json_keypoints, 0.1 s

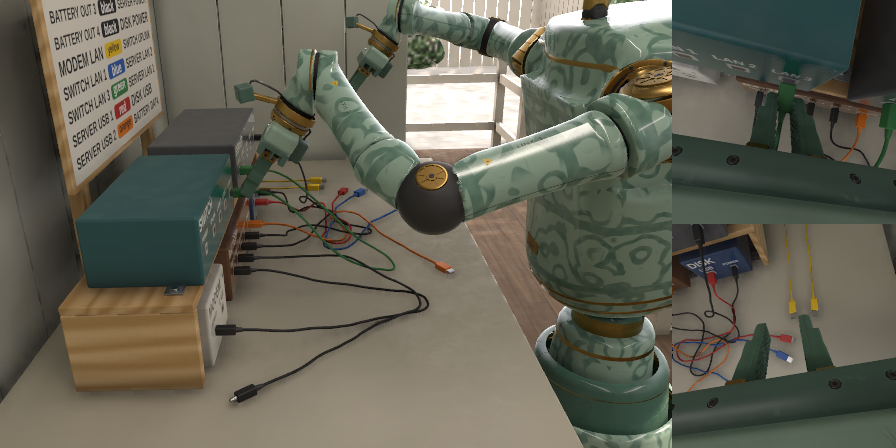R 479 -394 1047, 60 1 -80, 1 -100 -1, 31. L 647 68 992, 56 1 -83, 1 -100 0, 15. Base. Camera 508 1022 1324, 0 -92 -39, -100 1 -2
{"right": {"points": [406.5, -394.9, 1143.0, 478.5, -368.3, 1047.3, 478.8, -419.0, 1046.9]}, "left": {"points": [580.5, 66.5, 1092.1, 647.6, 50.2, 992.4, 647.3, 84.9, 992.5]}, "base": [0.0, 0.0, 0.000]}

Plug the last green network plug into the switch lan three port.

{"right": {"points": [407.8, -395.1, 1142.5, 479.6, -368.5, 1046.7, 479.9, -419.2, 1046.2]}, "left": {"points": [592.1, 67.2, 1090.2, 659.8, 58.4, 990.9, 659.6, 78.4, 991.0]}, "base": [0.1, 0.0, 0.000]}
